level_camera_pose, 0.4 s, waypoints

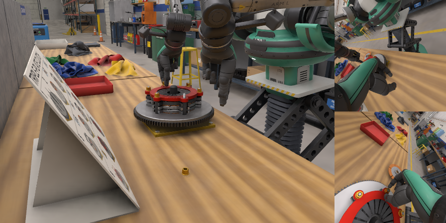R -10 221 969, 1 100 -1, -30 1 95, 9, tips 15 30 125, 16 64 126, 6 43 74, -10 40 66, -21 39 60. L 126 182 624, 0 100 0, -30 0 -96, 9, tips 15 -29 125, 15 -64 125, 6 -43 75, -10 -40 66, -21 -39 60. Base. Camera 342, 0 32 95, 100 1 0
R498555492501600499470501595009t500500500i500500500m500500500r500500500l500500500 L532545406500600500470500404009t500500500i500500500m500500500r500500500l500500500 B500500500

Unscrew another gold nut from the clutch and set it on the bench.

R498555492501600499469501595000t500506500i500494500r500501500 Li499500500
